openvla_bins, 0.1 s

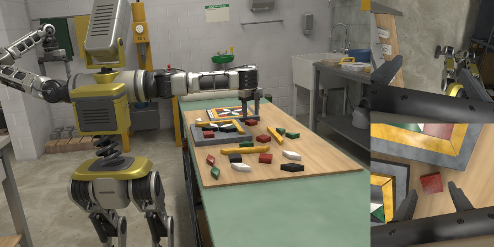R 317 -47 1505, 8 95 31, 88 -21 43, 60. L -604 -221 1465, 8 95 31, 99 -4 -13, 110. Base. Camera 1368, -8 -95 -31

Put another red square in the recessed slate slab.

128 133 129 128 128 128 140 128 128 128 128 128 128 255 128 128 128
